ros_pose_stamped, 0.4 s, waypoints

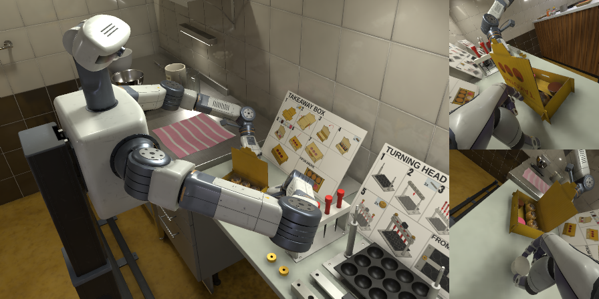R 494 -151 39, 0 0 -100, 14 99 0, 20, tips 15 22 125, 15 72 125, 7 44 68, -10 40 60, -21 40 54. L 541 113 41, -33 -11 -94, 15 97 -16, 54, tips 15 0 124, 15 -95 126, 6 -43 74, -10 -40 66, -22 -39 59. Base. Camera -112 -909 953, 41 73 -55, 85 -52 -6
right_pose: {position: {x: 0.4941, y: -0.1513, z: 0.0392}, orientation: {x: 0.069, y: 0.998, z: 0.001, w: 0.001}}
right_gripper: {position: 0.0204}
right_thumb: {thumb_x: 0.0149, thumb_y: 0.0223, thumb_z: 0.1246}
right_index: {index_x: 0.0150, index_y: 0.0717, index_z: 0.1254}
right_middle: {middle_x: 0.0066, middle_y: 0.0435, middle_z: 0.0683}
right_ring: {ring_x: -0.0097, ring_y: 0.0398, ring_z: 0.0603}
right_little: {little_x: -0.0210, little_y: 0.0397, little_z: 0.0544}
left_pose: {position: {x: 0.5405, y: 0.1128, z: 0.0410}, orientation: {x: -0.089, y: -0.980, z: 0.069, w: 0.161}}
left_gripper: {position: 0.0545}
left_thumb: {thumb_x: 0.0153, thumb_y: 0.0004, thumb_z: 0.1244}
left_index: {index_x: 0.0153, index_y: -0.0948, index_z: 0.1257}
left_middle: {middle_x: 0.0064, middle_y: -0.0434, middle_z: 0.0739}
left_ring: {ring_x: -0.0099, ring_y: -0.0402, ring_z: 0.0659}
left_little: {little_x: -0.0215, little_y: -0.0387, little_z: 0.0593}
base: {forward: 0.0000, left: 0.0000, turn_left: 0.000}

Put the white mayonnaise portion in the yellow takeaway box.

right_pose: {position: {x: 0.4907, y: -0.1362, z: 0.0558}, orientation: {x: 0.070, y: 0.998, z: 0.001, w: 0.000}}
right_gripper: {position: 0.0059}
right_thumb: {thumb_x: 0.0152, thumb_y: 0.0299, thumb_z: 0.1235}
right_index: {index_x: 0.0158, index_y: 0.0641, index_z: 0.1242}
right_middle: {middle_x: 0.0066, middle_y: 0.0445, middle_z: 0.0643}
right_ring: {ring_x: -0.0106, ring_y: 0.0416, ring_z: 0.0576}
right_little: {little_x: -0.0213, little_y: 0.0410, little_z: 0.0521}
left_pose: {position: {x: 0.5407, y: 0.1127, z: 0.0409}, orientation: {x: -0.089, y: -0.980, z: 0.069, w: 0.161}}
left_thumb: {thumb_x: 0.0151, thumb_y: 0.0008, thumb_z: 0.1249}
left_index: {index_x: 0.0153, index_y: -0.0953, index_z: 0.1256}
left_middle: {middle_x: 0.0064, middle_y: -0.0440, middle_z: 0.0733}
left_ring: {ring_x: -0.0099, ring_y: -0.0406, ring_z: 0.0659}
left_little: {little_x: -0.0213, little_y: -0.0387, little_z: 0.0594}
base: {forward: 0.0000, left: -0.0001, turn_left: 0.000}
